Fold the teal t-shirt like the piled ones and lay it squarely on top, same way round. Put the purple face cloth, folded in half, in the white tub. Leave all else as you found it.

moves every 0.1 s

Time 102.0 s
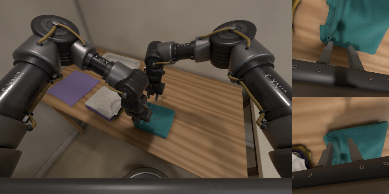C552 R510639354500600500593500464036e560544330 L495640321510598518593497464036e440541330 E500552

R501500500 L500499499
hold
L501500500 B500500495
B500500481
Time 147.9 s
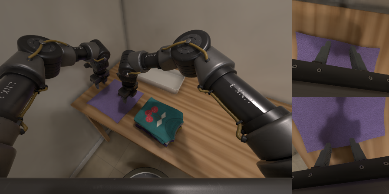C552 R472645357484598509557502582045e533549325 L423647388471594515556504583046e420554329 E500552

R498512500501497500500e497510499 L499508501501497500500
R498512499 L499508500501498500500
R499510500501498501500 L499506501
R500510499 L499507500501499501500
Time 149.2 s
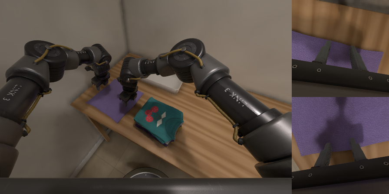C552 R473652357483598509554502584045e532554325 L423652388470594516553503585046e421557329 E500552

R509513496501500500500 L507513495
R505514497 L504514497
R501512499 L500511500
R499509500 L498509500
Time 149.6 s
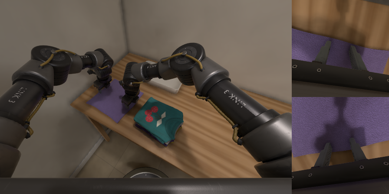C552 R474658356483598510554501584045e534557325 L424658387470594516553503585046e422561329 E500552

R499506500 L498506500
R499504500 L499504500
R500503500 L499503500501500500497
L499503501500500500496
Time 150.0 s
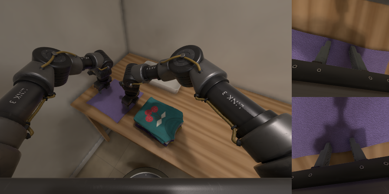C552 R474659356483598510554501584045e533559325 L424659388470594517553502585046e422563329 E500552

L499502501500500499509
R499503500 L499503500
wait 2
R499502500
L499503500
R499503500
hold
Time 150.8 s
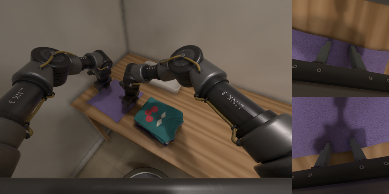C552 R474659356483598510554501584045e533559325 L424659388471594517553501585045e421562329 E500552

R499503500500499500490 L498503500499500501491
R499503500500499500490
hold
hold
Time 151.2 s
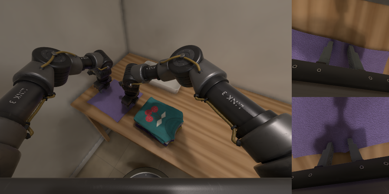C552 R474659356483598510553501585036e533559325 L424659388470594517553502585036e422563329 E500552

R500503500499500500494 L499504499499500500494
L500504500
R501503500
hold
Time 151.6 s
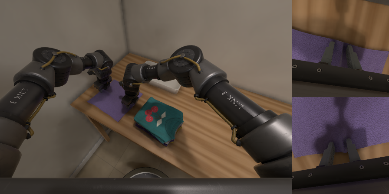C552 R474659356483598509553501585030e533559325 L424659388470594517553502585030e422563329 E500552

R501503501500500500493 L499503500500500500493
hold
L499504499
hold
R501503500500501500492 L499503499499500500492
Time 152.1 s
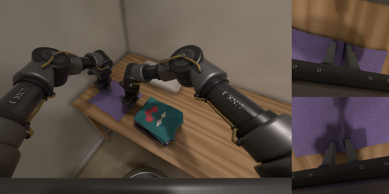C552 R474659356483598509553501585023e533559325 L424659388470594517553501585024e422563329 E500552

hold
R500503500 L499504500
hold
R500503500500500499492 L499503500499500500492
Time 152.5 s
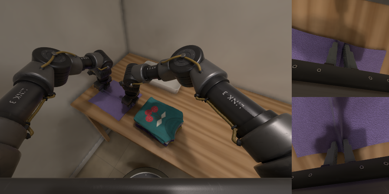C552 R474659356483598510554501584016e533559325 L424659388470594517553502585016e422563329 E500552

R500503500500500499492 L499503500499500500492
R500504500 L499503500500500500495
L498503499500500500495
R500503499
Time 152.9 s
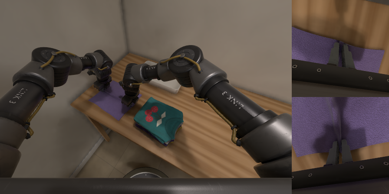C552 R474659356483598510554501584009e533559325 L424659388471594517553501585009e422563329 E500552

hold
R500503500499499500500
L499504500
R500504499
